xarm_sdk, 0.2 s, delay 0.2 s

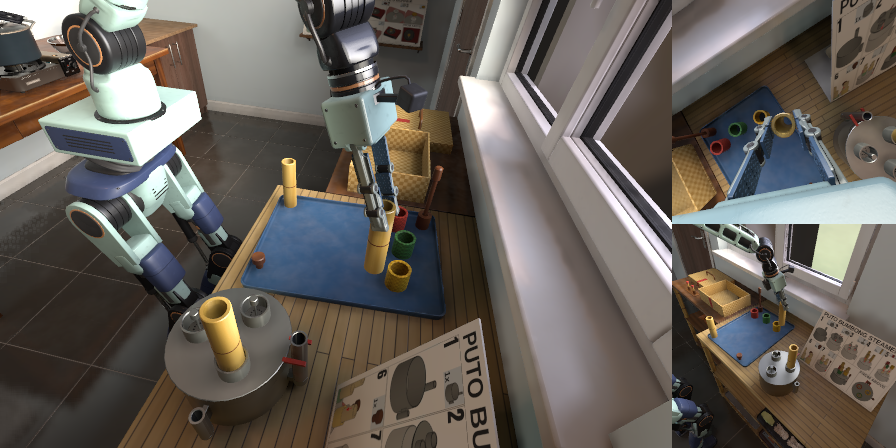R 642 -234 272, 34 -10 -93, -28 -96 0, 34. Base. Camera 634 -643 586, -12 75 -66, 98 20 6
arm.set_servo_cartesian([641.5, -234.5, 271.5, -179.9, -20.9, -16.1])
arm.set_gripper_position(212)
base.move(0.0, 0.0, 0.0)

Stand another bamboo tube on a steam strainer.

arm.set_servo_cartesian([563.8, -293.6, 301.5, -179.9, -20.8, -22.2])
arm.set_gripper_position(0)
